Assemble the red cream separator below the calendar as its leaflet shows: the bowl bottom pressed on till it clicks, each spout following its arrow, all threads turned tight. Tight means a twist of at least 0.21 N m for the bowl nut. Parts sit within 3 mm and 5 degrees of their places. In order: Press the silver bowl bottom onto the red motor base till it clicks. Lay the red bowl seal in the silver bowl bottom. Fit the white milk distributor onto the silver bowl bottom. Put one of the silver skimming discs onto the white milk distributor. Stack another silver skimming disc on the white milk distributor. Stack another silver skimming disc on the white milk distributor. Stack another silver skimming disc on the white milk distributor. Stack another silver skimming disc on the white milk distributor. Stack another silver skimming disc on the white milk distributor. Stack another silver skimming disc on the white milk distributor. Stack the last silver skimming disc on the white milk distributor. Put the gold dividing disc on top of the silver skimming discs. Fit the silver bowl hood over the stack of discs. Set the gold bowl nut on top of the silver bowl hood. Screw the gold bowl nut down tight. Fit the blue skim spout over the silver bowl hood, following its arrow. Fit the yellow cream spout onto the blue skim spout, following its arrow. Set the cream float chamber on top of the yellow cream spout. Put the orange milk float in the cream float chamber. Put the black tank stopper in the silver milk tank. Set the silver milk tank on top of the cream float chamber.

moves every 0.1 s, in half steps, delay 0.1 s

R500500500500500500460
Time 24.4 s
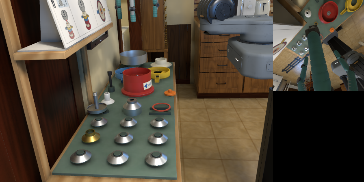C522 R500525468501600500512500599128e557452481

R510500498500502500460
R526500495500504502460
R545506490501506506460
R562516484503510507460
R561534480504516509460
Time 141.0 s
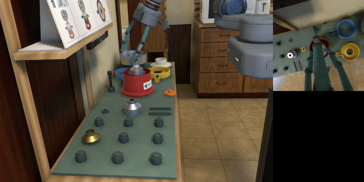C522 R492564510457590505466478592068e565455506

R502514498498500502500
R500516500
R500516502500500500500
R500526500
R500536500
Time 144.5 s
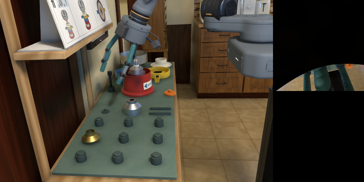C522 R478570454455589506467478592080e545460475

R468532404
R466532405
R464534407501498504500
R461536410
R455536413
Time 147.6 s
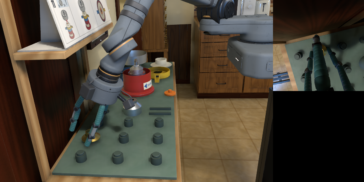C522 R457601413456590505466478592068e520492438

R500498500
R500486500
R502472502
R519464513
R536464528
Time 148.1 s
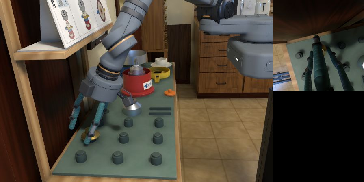C522 R457598413456590505466478592068e521490438

R547460554
R549456578
R548458593
R542460596
R538462597
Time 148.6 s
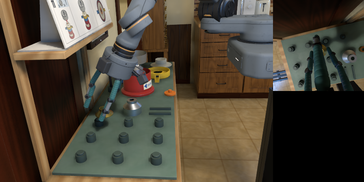C522 R468587429455589505466478592068e530477452

R536464597
R535464599
R533464602
R531466602
R531468602
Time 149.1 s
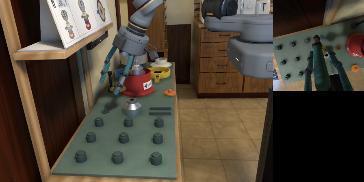C522 R477576455456590505466478592068e542465473

R531468602
R529466602
R527468603
R527470603502500500500
R527470603
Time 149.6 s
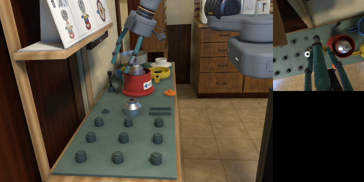C522 R485567482456590505466479592068e554456492

R527470601
R523474589
R518482574
R508500545
R504516520
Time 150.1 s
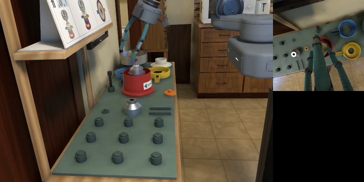C522 R492560507456590505466479592068e567453504

R499520504
R498514500
hold
R502502502
hold
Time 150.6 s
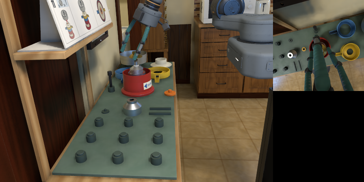C522 R492564509457590505466478591068e565454505

hold
R500506498
R500512498
R500512500
R500512500
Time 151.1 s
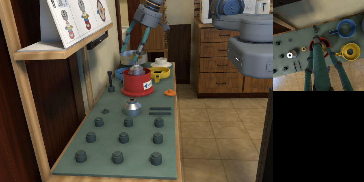C522 R492565509457590505466478592068e563454505

R500520502e484508503
R500532500e483518509
R500534500e488524512
R502530498e496530511
R502522498e501524508
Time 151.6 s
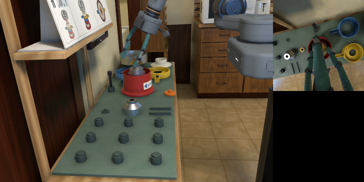C522 R492572510457590506466478591068e560457506

R502516500498500500500e505516507
R500510500
R500508500
hold
hold
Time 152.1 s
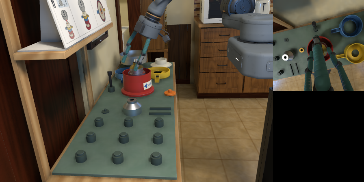C522 R492575509456590505466478592068e560462508

hold
R500500502
R498496502
hold
hold
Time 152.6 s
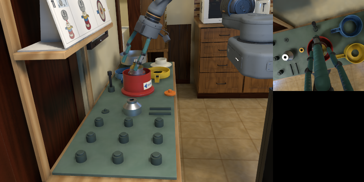C522 R492575510456590505466479592068e560461508

R500502500
R500506500
R500506502
hold
hold
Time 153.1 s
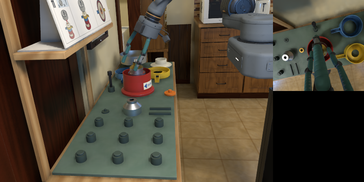C522 R492575509456590505466479592068e560462508

hold
R500500500500500500500
hold
hold
hold
